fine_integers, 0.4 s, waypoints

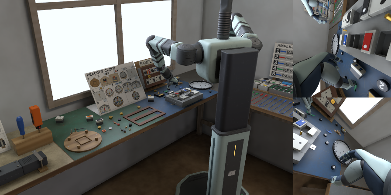R 438 -197 114, 0 1 -100, 100 1 0, 54, tips 13 6 104, 20 72 105, 6 73 105, -8 34 55. L 545 85 66, 43 5 -90, -14 99 -1, 41, tips 13 -4 105, 13 -77 105, 5 -37 63, -8 -34 56. Base. Camera -1175 841 800, 87 -28 -40, -31 -95 -2
43849,-19712,11384,-22118,-22244,-43,5386,1281,588,10400,2018,7203,10517,573,7265,10494,-823,3369,5534,54528,8451,6583,-1944,26851,238,4103,1255,-351,10456,1265,-7750,10524,497,-3678,6286,-843,-3375,5557,0,0,0

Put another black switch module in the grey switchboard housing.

43855,-19670,11395,-22119,-22244,-49,5376,1300,596,10403,2014,7256,10515,571,7246,10491,-826,3369,5544,54368,8528,2038,-2355,26782,-1099,4024,1264,-306,10448,1273,-7503,10527,497,-3682,6220,-825,-3378,5568,0,-6,-2
